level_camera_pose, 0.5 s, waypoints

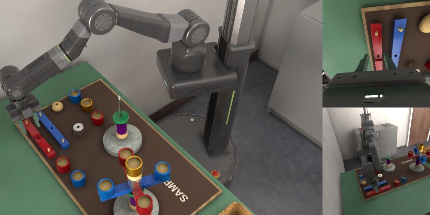R -473 1082 914, 10 99 -12, 76 1 65, 45. Base. Camera 1147, 2 73 69, 100 -2 0
R382770479510599488576501565045 B500500500

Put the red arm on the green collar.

R383780480510599488576500565045
